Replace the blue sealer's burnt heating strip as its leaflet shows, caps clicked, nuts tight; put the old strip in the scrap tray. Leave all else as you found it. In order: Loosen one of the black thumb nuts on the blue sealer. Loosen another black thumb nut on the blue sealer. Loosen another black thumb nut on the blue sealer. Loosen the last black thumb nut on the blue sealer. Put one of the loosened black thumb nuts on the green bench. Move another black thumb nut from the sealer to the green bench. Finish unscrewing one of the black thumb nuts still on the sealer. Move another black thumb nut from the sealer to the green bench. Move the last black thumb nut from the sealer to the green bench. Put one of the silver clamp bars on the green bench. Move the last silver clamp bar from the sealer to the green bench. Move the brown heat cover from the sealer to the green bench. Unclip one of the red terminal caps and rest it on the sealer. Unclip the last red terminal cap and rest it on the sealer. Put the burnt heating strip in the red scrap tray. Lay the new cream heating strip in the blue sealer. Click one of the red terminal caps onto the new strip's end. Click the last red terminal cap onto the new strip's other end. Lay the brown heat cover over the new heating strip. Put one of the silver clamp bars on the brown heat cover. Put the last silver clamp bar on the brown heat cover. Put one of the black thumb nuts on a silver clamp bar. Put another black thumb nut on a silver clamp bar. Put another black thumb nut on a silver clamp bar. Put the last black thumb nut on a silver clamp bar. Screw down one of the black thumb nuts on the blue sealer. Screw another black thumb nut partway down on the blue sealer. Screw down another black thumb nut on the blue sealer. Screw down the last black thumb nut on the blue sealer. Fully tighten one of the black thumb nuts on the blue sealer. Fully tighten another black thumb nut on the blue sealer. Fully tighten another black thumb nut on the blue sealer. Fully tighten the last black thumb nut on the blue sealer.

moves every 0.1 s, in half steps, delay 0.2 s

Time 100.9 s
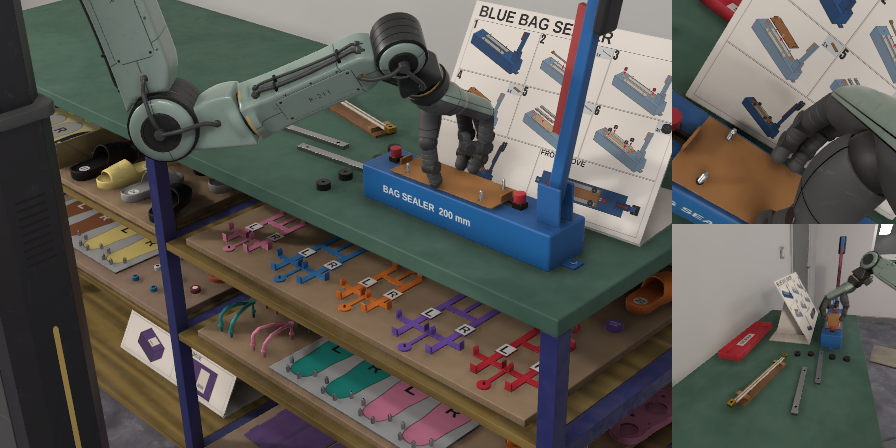C528 R540682638500600500575500566049t519521649i531587650m508591650r487549578e438650619

R500494500r500500497
R500492500r500501497
R500488500
R498486499r500501497
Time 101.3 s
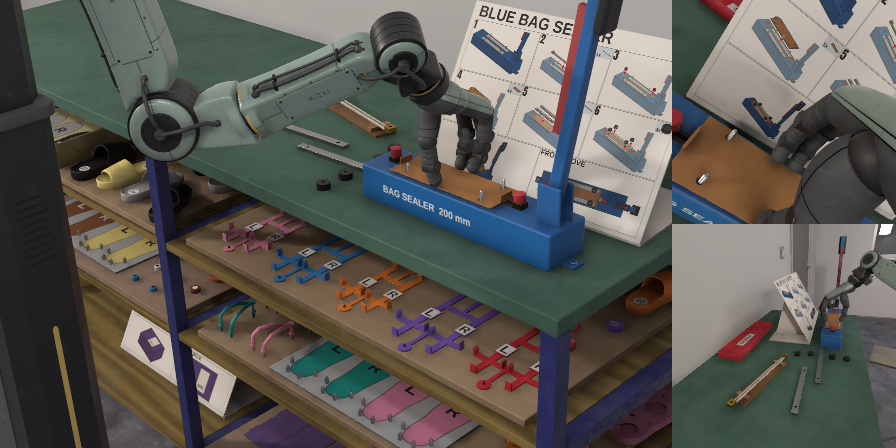C528 R540682638500600500575500566049t519521649i531587650m508591650r487549574e438650619

R498484499
R500480500m500491497r500501497
R500476500
R496474502
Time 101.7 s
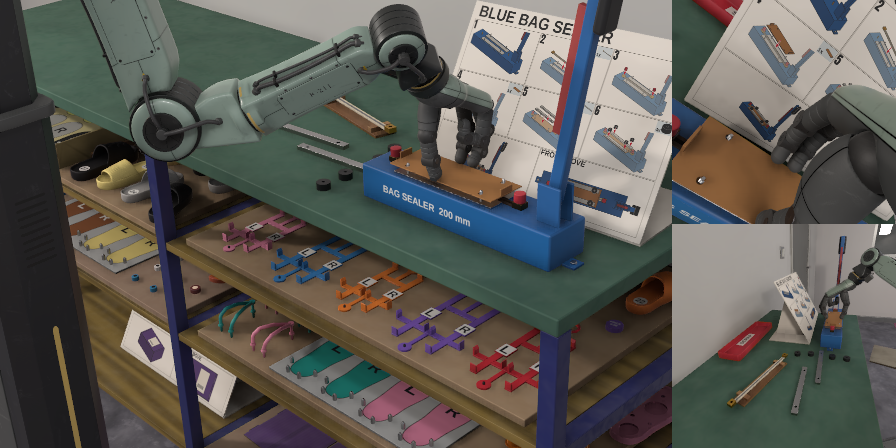C528 R540679638500600500575500566049t519521649i531587650m508591650r486550570e439650618

R483466515r500501499
R468458530
R445468548
R430482564500498500500
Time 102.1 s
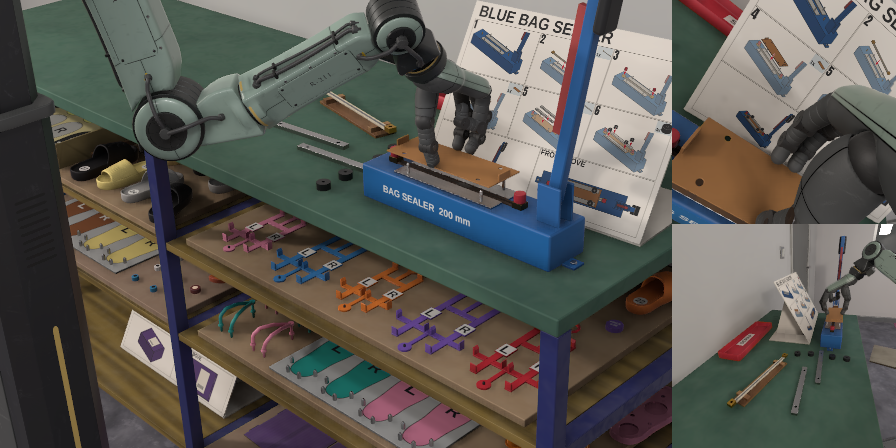C528 R538673639500600500575500566049t519520649i531587650m508591650r486551568e440650619

R423492569
R423500569
R423506569
R422508571
